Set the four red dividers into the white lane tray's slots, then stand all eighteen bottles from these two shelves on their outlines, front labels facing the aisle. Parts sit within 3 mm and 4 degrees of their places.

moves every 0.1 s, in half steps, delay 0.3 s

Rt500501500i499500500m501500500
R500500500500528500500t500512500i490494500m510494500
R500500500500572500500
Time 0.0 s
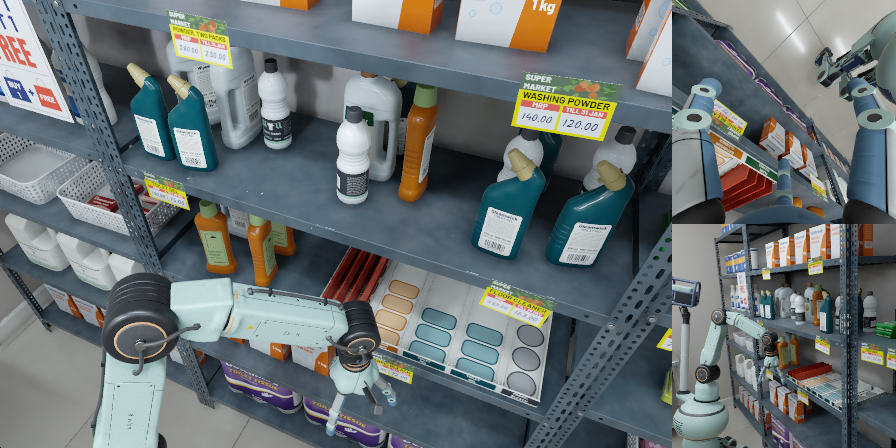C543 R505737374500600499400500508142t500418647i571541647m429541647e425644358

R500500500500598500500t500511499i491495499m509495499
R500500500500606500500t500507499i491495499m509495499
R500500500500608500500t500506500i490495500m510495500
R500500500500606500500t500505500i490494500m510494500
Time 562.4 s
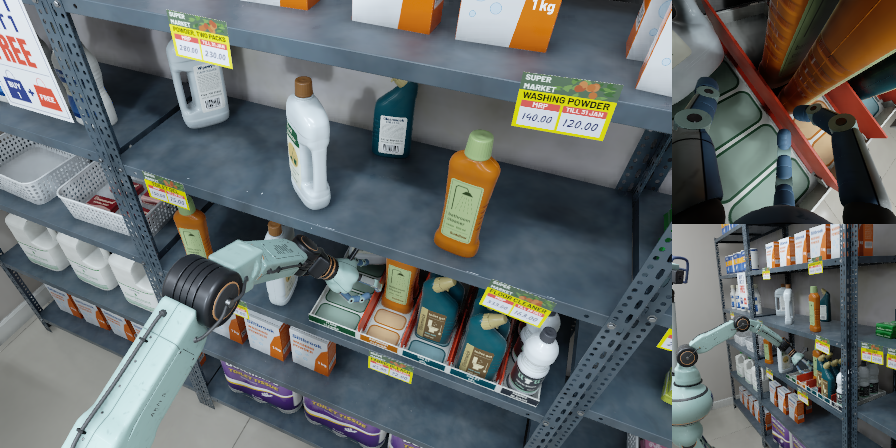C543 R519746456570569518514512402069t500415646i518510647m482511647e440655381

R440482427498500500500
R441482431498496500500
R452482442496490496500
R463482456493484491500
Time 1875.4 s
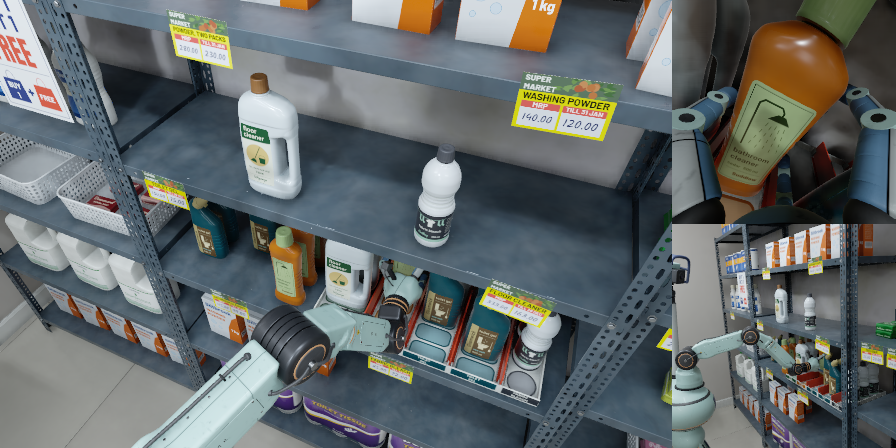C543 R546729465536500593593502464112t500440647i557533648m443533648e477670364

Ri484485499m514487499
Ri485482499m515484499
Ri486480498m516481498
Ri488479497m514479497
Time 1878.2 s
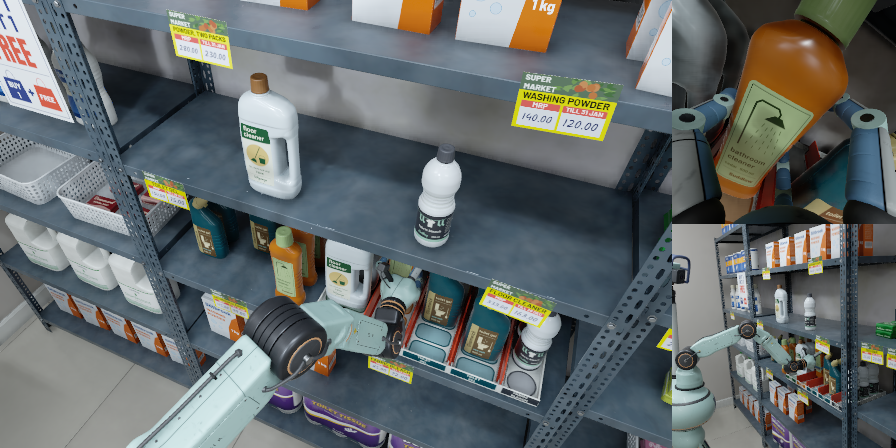C543 R543722457536500593593502464092t500438647i543524648m455524647e476660361

R471472449
R465474450500496502500
R454478457
R445484466502496500500
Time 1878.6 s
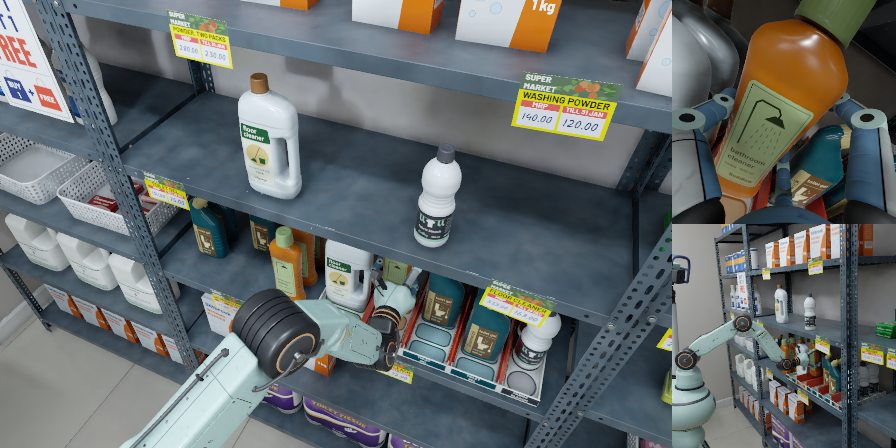C543 R538716446536500593593502464092t500438647i543524648m455524647e474649355

R436490479
R429494488500498500500
R424498494
R422500497500498500500
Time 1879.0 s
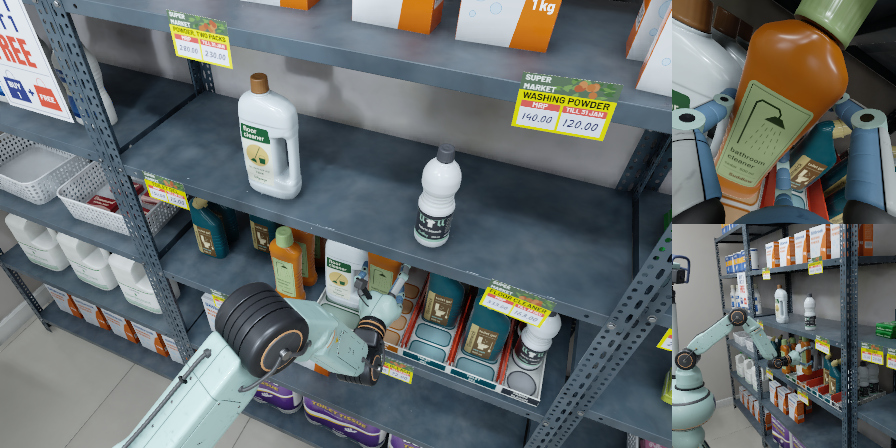C543 R527712438534499594594502467092t500438647i543524648m455524647e470640351

R419502501
R417506503
R409508506500498502500
R401510507
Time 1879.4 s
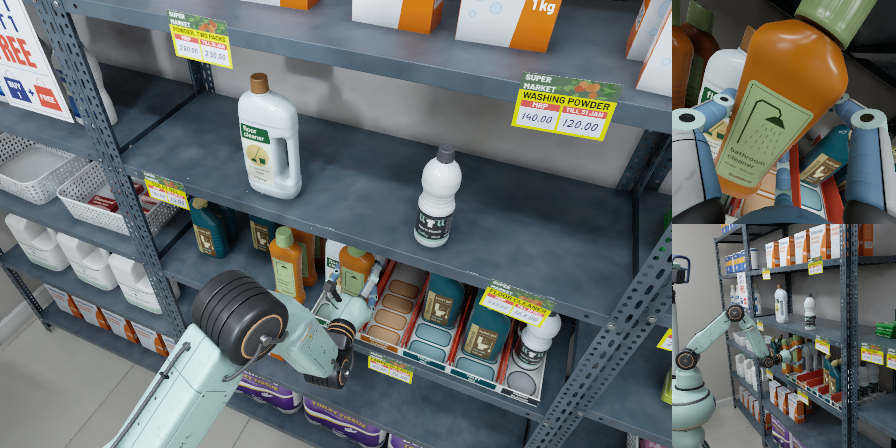C543 R510712437533500594594502467091t500438647i543524648m456524647e463635352

R394512509502498500500
R394514511502498500500
R400512517
R403512524500498500500
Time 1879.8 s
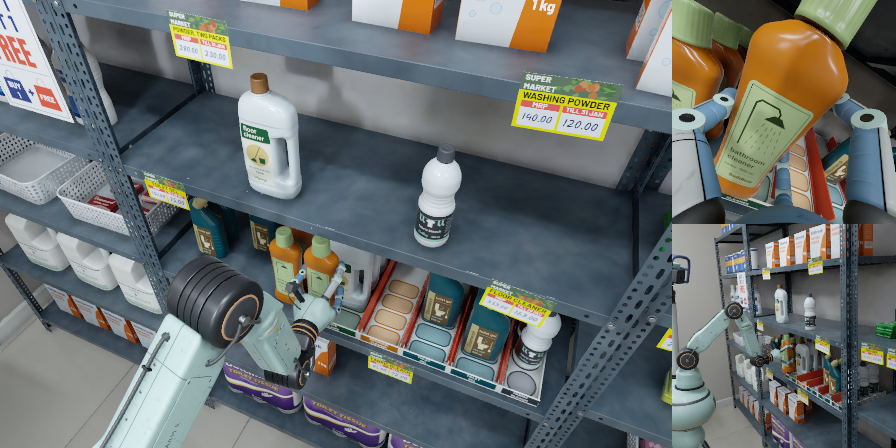C543 R489714438532500595595503468091t500438647i543524648m456524647e454632357

R404512532
R405512540
R410512549500498502500
R417514557
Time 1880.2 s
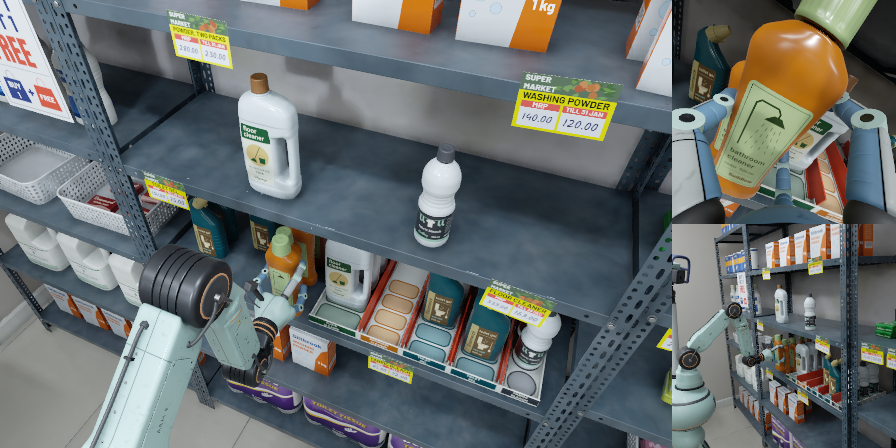C543 R467718443531499595595502469091t500438647i543524648m456524647e442633365

R428514567
R433514575
R441514578
R450514575500498500500
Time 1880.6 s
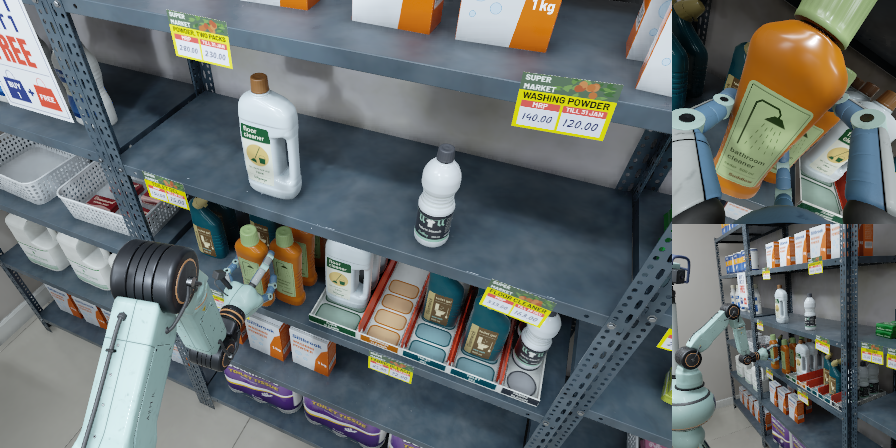C543 R448721455530499595595503470091t500438647i543524648m456524647e428637372

R466516557
R480518534
R492520515
R498518504
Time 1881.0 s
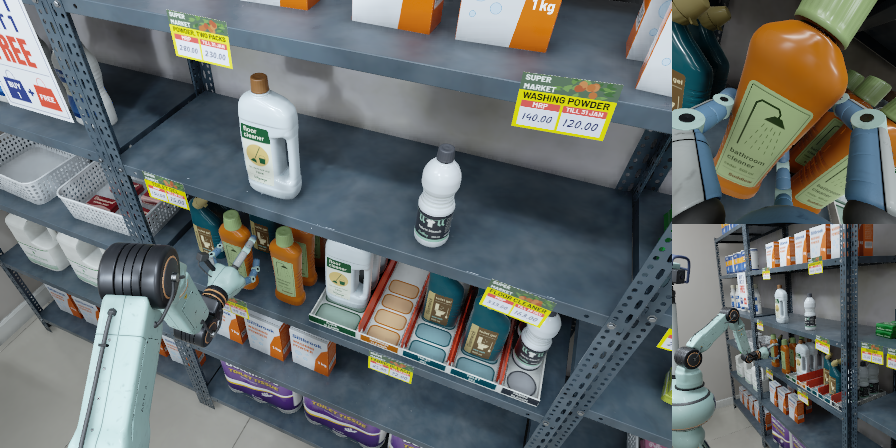C543 R436725471530499595595503470091t500438647i543524648m456524647e418644379

R500510500
hold
R500498498
hold
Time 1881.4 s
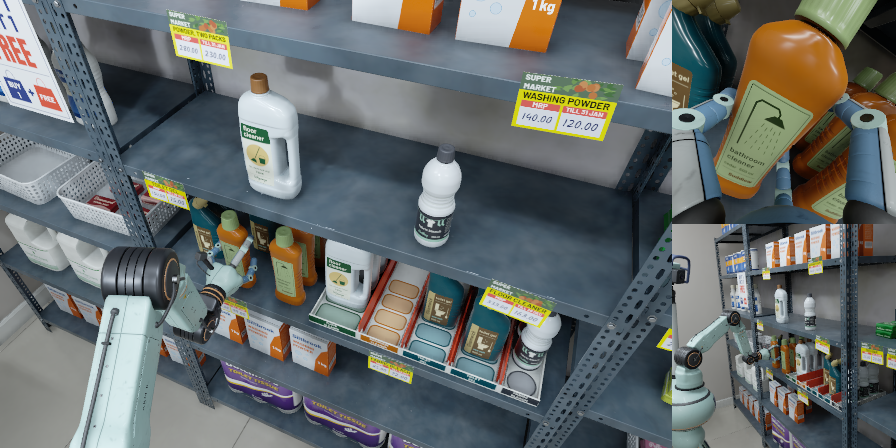C543 R434729475530499595595503470091t500438647i543524648m456524647e417649382

hold
hold
hold
R500500500
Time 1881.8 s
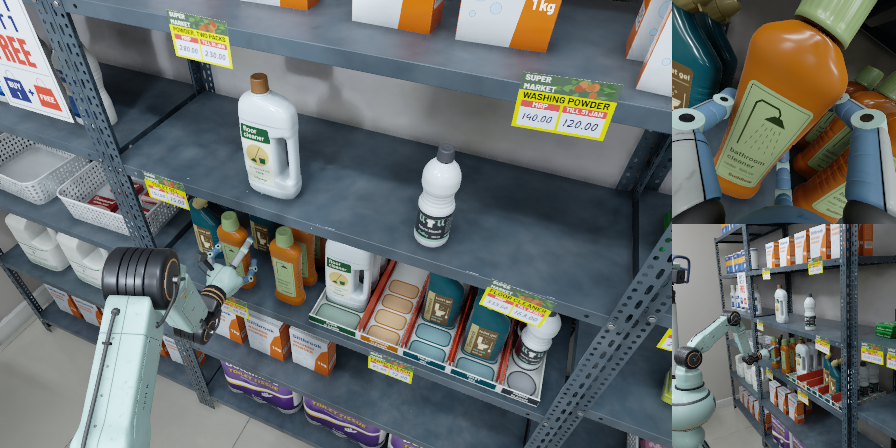C543 R434729475530499595595503470091t500438647i543524648m456524647e417650382

R500502500
R500502500
hold
hold
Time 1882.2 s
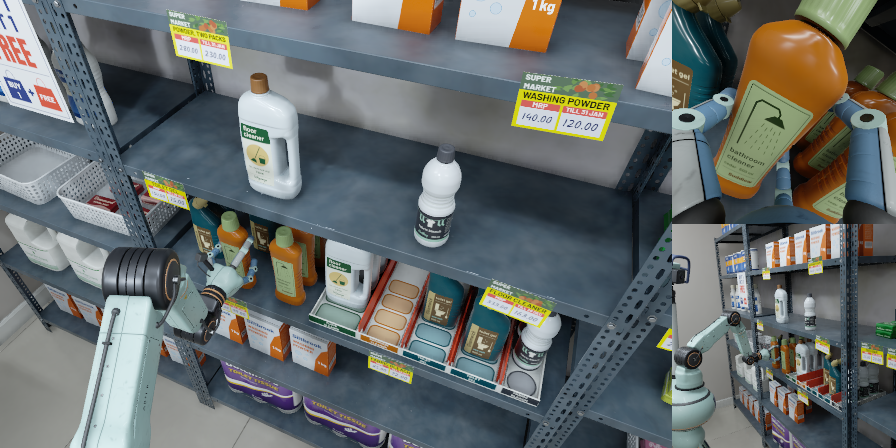C543 R434730475530499595595503470091t500438647i543524648m456524647e417650382

hold
hold
Rt500492501i514508500m485509500
Rt500493501i520512498m480512498
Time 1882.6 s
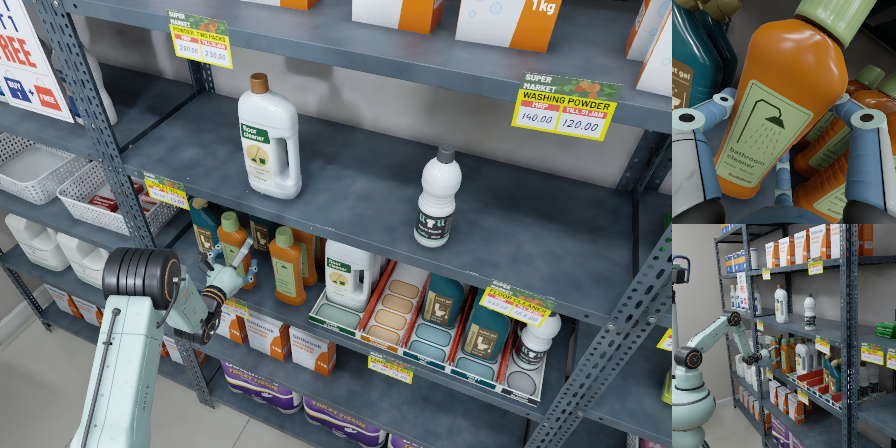C543 R434730475530499595595503470091t500438647i543524648m456524647e417650382

Rt500493501i520512497m480512497
R500502498t500491499i517510496m483510496
Rt500491499i506504500m495503500
Rt500491498i500500501m501500501
Rt500496500i496498502m505498502
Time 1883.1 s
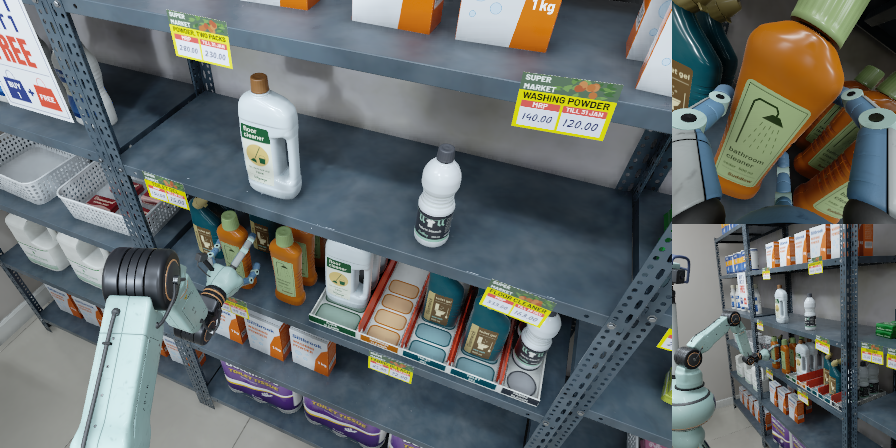C543 R434730475530499595595503470121t500431648i558533647m440533646e417650382

Rt500501500i496498501m505499501
hold
hold
R492500477
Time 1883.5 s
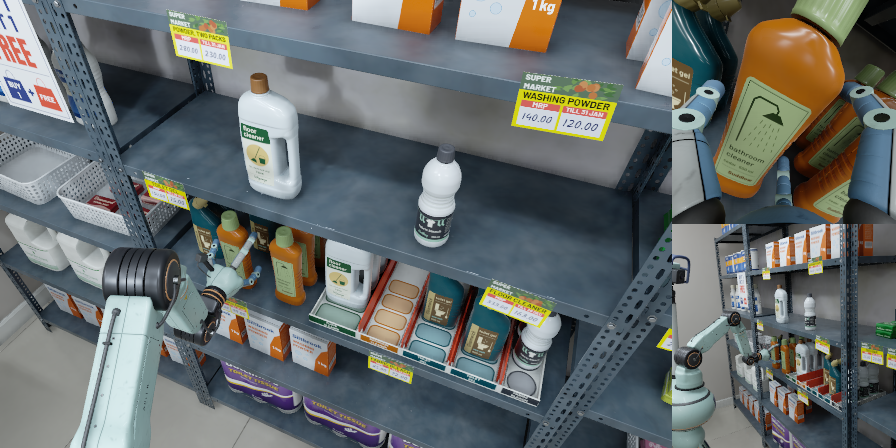C543 R434730475530499595595503470135t500421646i564537646m435536646e417650382

R487500452
R488498440498500500500
R499500437494502501500
R527500439492504501500
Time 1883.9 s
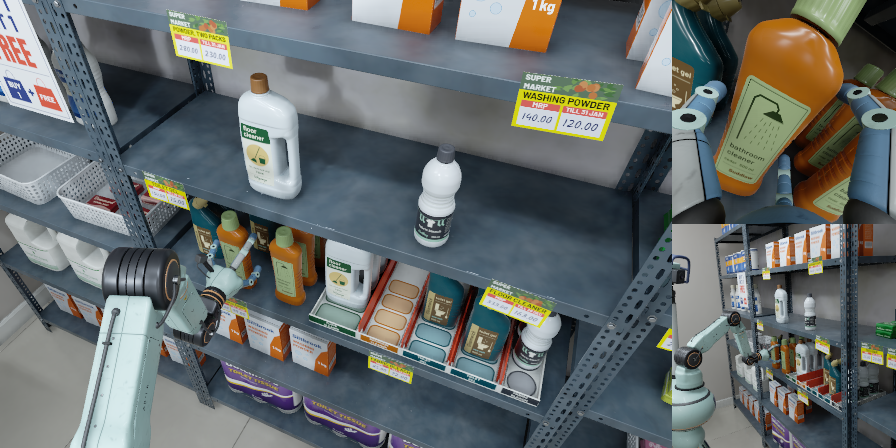C543 R433730473530499595595503470130t500423647i562535647m438536647e416650382

R557502440492504501500
R579502444494504501500
R588502447496506502500
R592504452498506502500
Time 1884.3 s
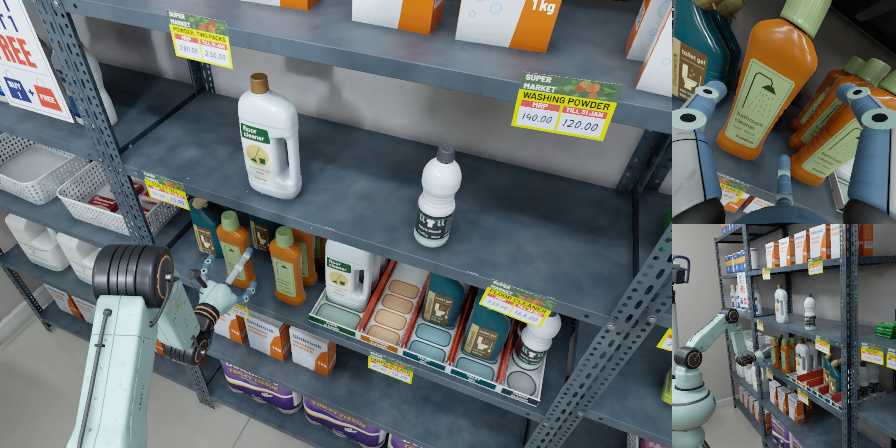C543 R434730459531503595595502469130t500423647i562535647m438536647e417644379

R594504454498506502500
R594502454498506500500
R594502454498506500500
R593502456498508500500
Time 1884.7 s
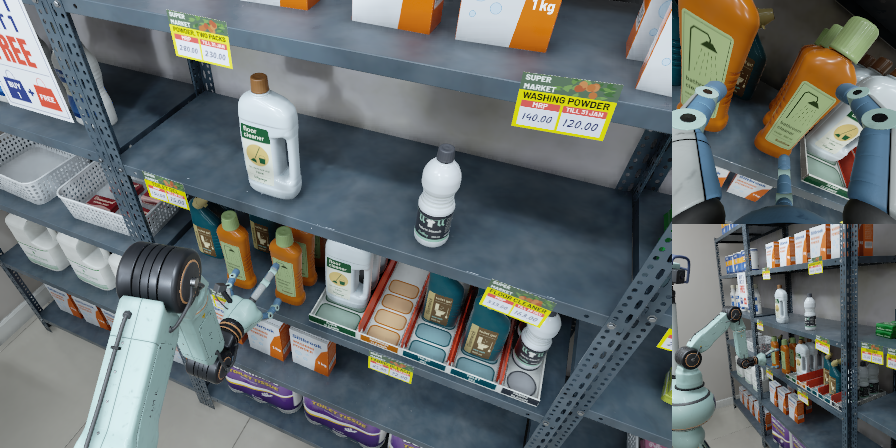C543 R453731447534507594594502466130t500423647i562535647m438536647e430641375

R593504456496508502500
R593504456496506502500
R594502454498506502500
R594504454498506502500
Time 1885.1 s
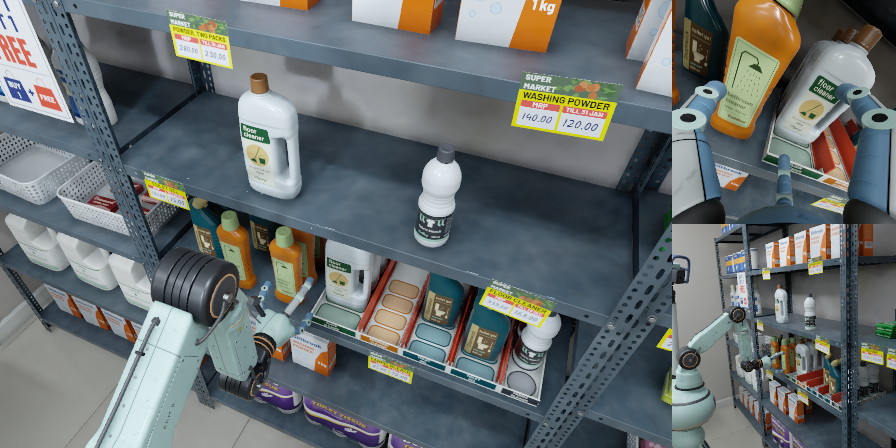C543 R474732437539509592592502461130t500423647i562535647m438536647e445640370

R593504456496506500500
R593502456496506500500
R593502456496506502500
R593502456496506502500
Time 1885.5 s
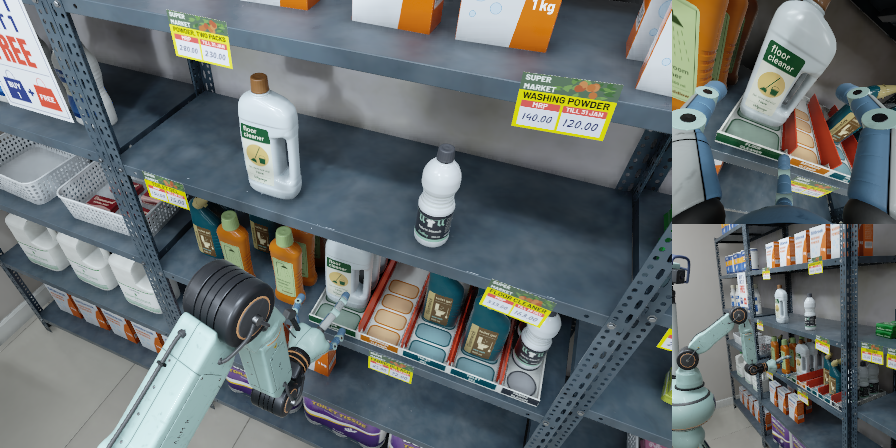C543 R494733426542512590590502457130t500423647i562535647m438536647e459640361

R594502454498506502500
R594502454498508502500
R591502456496508502500
R591502456496506502500
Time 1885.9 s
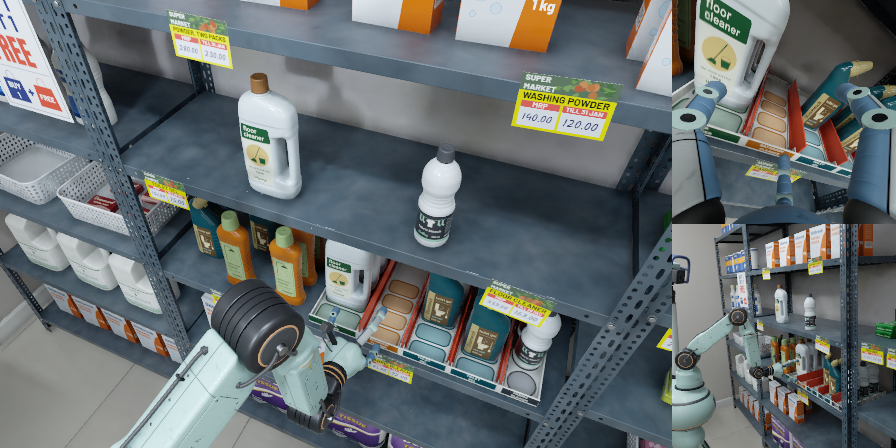C543 R515733416546515588588501453130t500423647i562535647m438536647e470640351

R591504456498506502500
R595504456498506502500
R593502458498506500500
R593502458498506500500
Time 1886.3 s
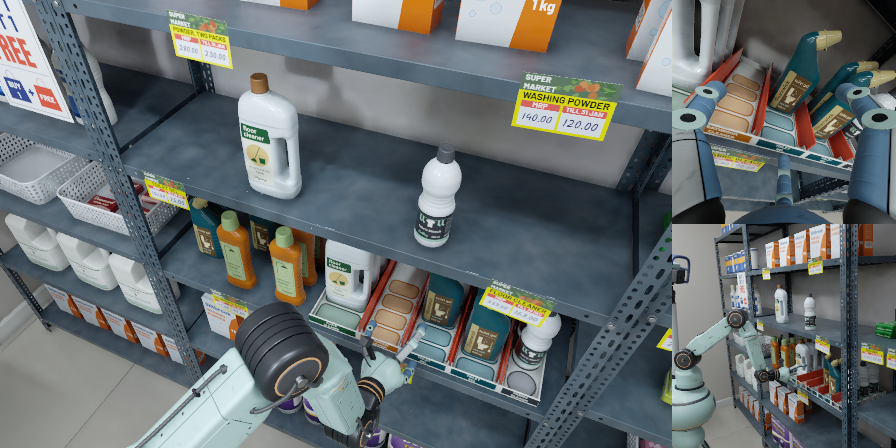C543 R536734406550517585586501449130t500423647i561535647m439536647e478642342

R593502460498506502500
R594502468496506504500
R589502478494506503500
R569500491492506503500
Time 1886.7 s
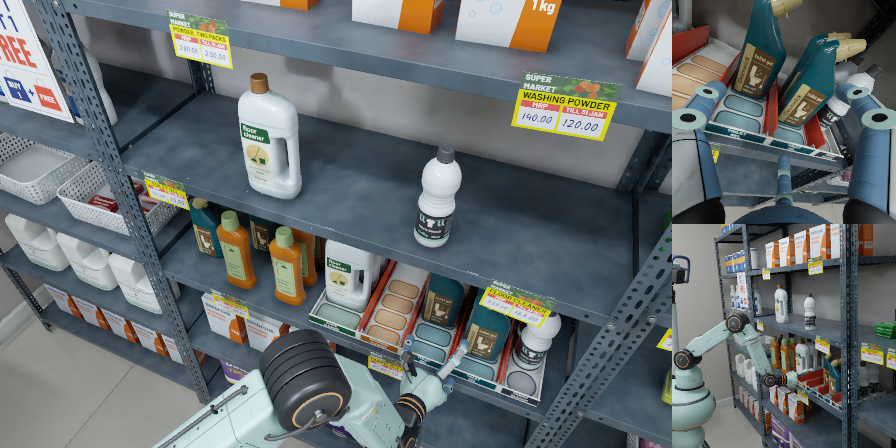C543 R557735396553519583584500446130t500423647i561535647m439536647e486646334

R548498505492504503500
R523500509494502503500
R506500503
hold
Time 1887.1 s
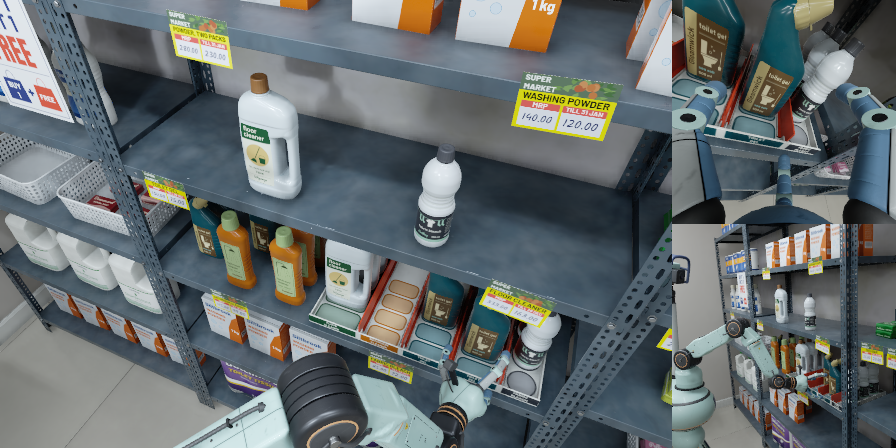C543 R576735391556524579582500442130t500423647i561535647m439536647e491651329

hold
Rt500492498i491495500m508495500
Rt500483493i480489502m520488502
Ri480489502m520488502
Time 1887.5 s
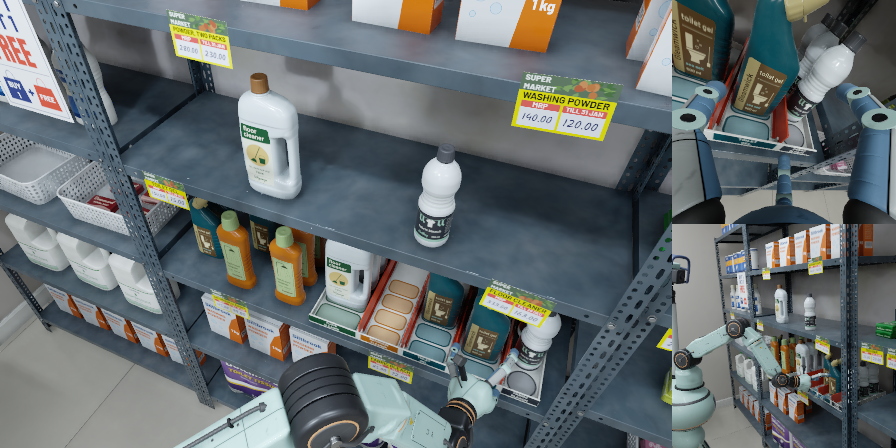C543 R579735391556527578581499442130t500423647i561535647m439536647e491651329

Rt500489495i483490500m518490500
Rt500494497i489494498
Rt500496498m506497498
Rt500496498
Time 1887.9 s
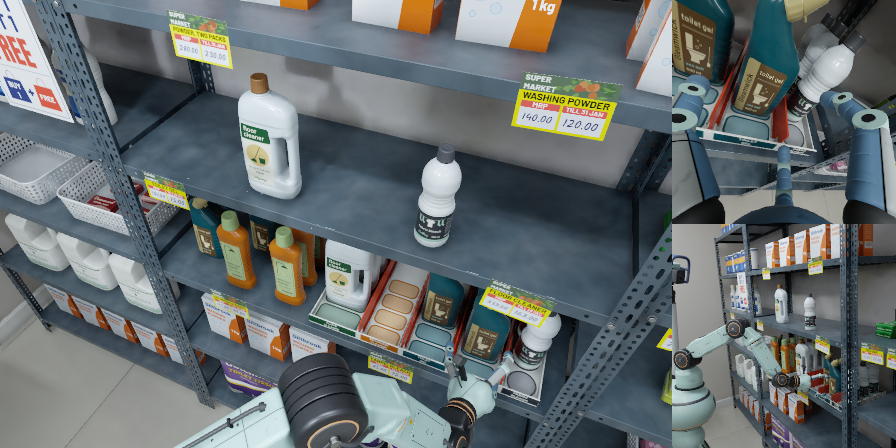C543 R579735392556527578581499442113t500408641i544525649m456525648e491651329

Rt500496499
Rt500497498
Rt500498499
hold
hold
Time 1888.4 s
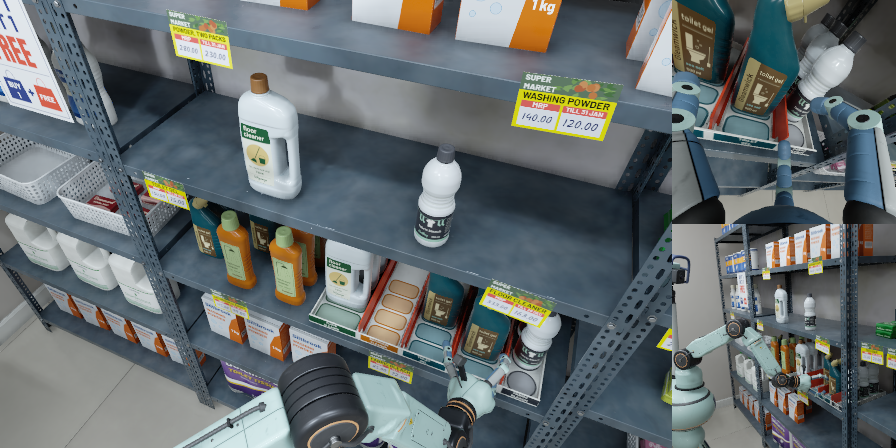C543 R579735392556527578581499442105t500401638i536521647m464521646e491651329

R510502517500498500500
R521502532
R524502539502498500500
R524500537
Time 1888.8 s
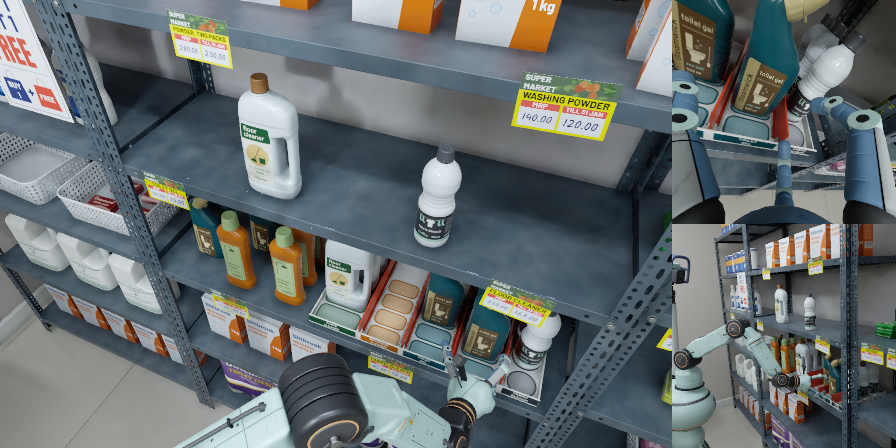C543 R579735392556527578581499442106t500399637i536521647m464521646e491651329

R523500533500498500500
R519500526
R517500524
R517500526
